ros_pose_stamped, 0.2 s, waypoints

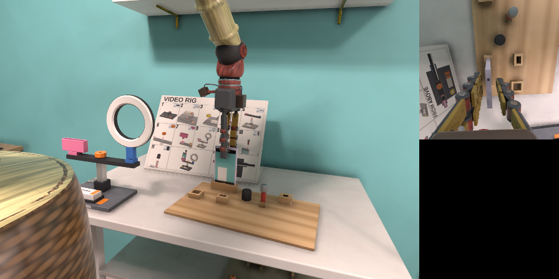R 629 -217 934, 0 0 -100, -99 13 0, 25. Camera -148 -388 1142, 94 27 -22, 28 -96 3
pose: {position: {x: 0.6291, y: -0.2165, z: 0.9341}, orientation: {x: 0.659, y: -0.753, z: -0.002, w: 0.000}}
gripper: {position: 0.0250}

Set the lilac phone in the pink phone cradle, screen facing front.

pose: {position: {x: 0.6291, y: -0.2157, z: 0.9222}, orientation: {x: 0.659, y: -0.753, z: 0.000, w: 0.000}}
